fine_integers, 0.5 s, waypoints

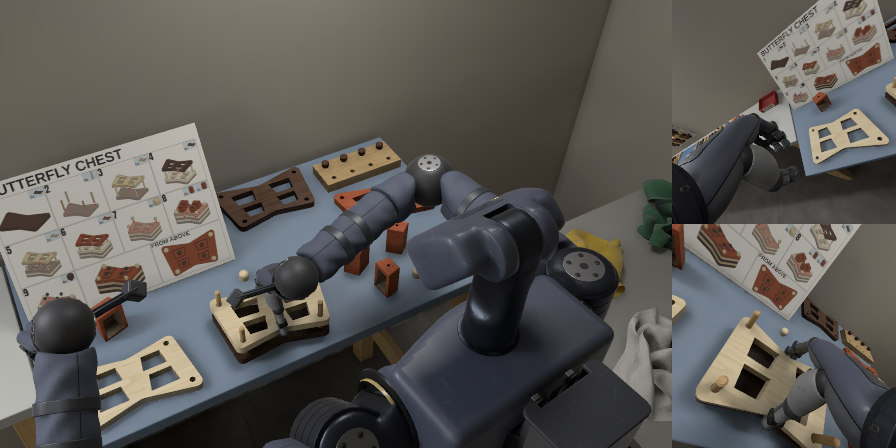R 477 86 49, 0 0 -100, 98 -22 0, 92, tips 14 -9 124, 24 98 125, 6 99 126, -10 43 56, -22 42 51. L 421 450 252, 0 0 -100, -100 -10 0, 31, tips 15 -24 124, 21 -70 125, 4 -70 125, -12 -71 122, -27 -72 109. Base. Camera -297 500 1147, 57 -42 -71, -58 -81 1
47742,8554,4948,24513,19636,-25,9210,1390,-880,12389,2360,9790,12548,599,9869,12602,-989,4284,5552,-2203,4219,5066,42080,45022,25173,23247,-21088,-50,3095,1502,-2405,12444,2093,-6980,12525,412,-7020,12482,-1244,-7086,12167,-2734,-7244,10925,0,0,0

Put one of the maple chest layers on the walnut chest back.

47764,8578,2998,24523,19629,0,7721,1499,1802,12715,2289,8215,12715,462,8510,12628,-997,4300,5517,-2169,4225,5082,42048,45021,25213,23249,-21091,-43,3110,1531,-2395,12439,2091,-6984,12523,414,-7036,12487,-1246,-7116,12171,-2727,-7230,10924,-1,-1,-6
